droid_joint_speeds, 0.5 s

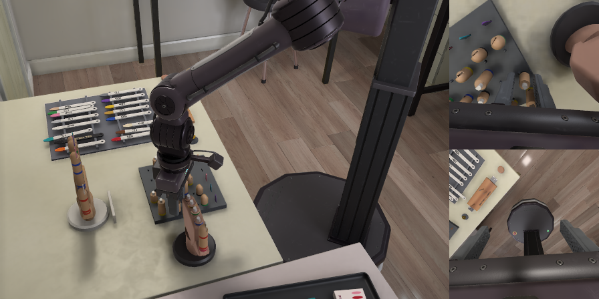R joints 156 -5 -135 97 -28 59 -161, 442 36 1144, 0 0 -100, 0 -100 0, 110. L joints 30 102 -70 93 -50 8 94, 269 596 818, 0 0 -100, -12 99 0, 28. Torso joints 738. Base. Camera -82 1253 1626, 26 -71 -66, -93 -37 3

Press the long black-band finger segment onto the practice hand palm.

[0.00, 0.00, 0.00, 0.00, 0.00, 0.00, 0.00, 0.00, 0.00, 0.00, 0.00, 0.00, 0.00, 0.00, 0.00, 1.00, 0.000, 0.000, 0.000, 0.000]
